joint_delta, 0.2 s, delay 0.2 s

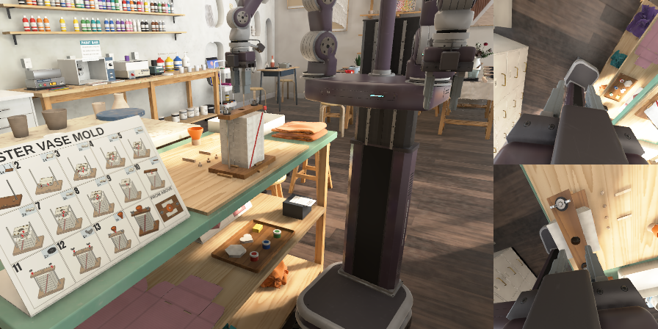R joints 26 2 26 114 0 39 -26, 336 -320 1146, 0 0 -100, 0 -100 0, 36. L joints 20 -3 31 111 0 42 0, 340 290 1155, -1 -1 -100, 35 -94 0, 42. Torso joints 852. Base. Camera 1225 486 1307, -70 -63 -34, -66 75 -3

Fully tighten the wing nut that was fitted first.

R532463509544501487092500 L500501502500500496500500 T502 B500500500
